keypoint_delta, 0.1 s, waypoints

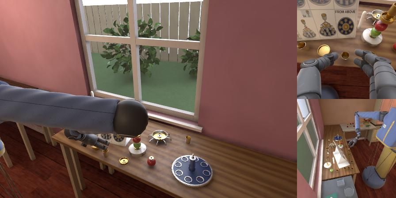R -323 774 964, 32 77 55, 87 -1 -50, 46, tips 0 -35 177, 15 34 178, -15 33 178. Base. Camera 898, -2 44 90, 100 4 0

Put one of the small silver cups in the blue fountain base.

R500530510504500498496500502t500501500i500500500m500500500 B500500500
